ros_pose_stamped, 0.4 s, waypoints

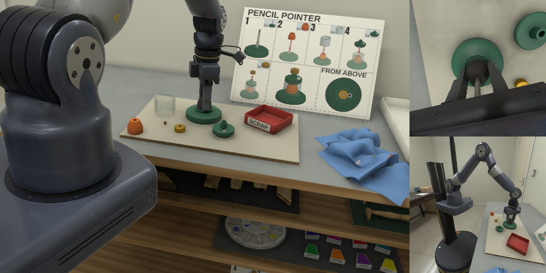R 573 92 52, -1 0 -100, -71 -71 0, 38. Base. Camera -215 -417 451, 74 47 -47, 56 -83 5
pose: {position: {x: 0.5732, y: 0.0923, z: 0.0520}, orientation: {x: 0.924, y: -0.383, z: -0.004, w: 0.001}}
gripper: {position: 0.0375}
base: {forward: 0.0000, left: 0.0000, turn_left: 0.000}

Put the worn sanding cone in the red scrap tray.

pose: {position: {x: 0.5733, y: 0.0926, z: 0.0757}, orientation: {x: 0.924, y: -0.383, z: -0.004, w: 0.001}}
gripper: {position: 0.0012}
base: {forward: 0.0001, left: 0.0000, turn_left: 0.000}
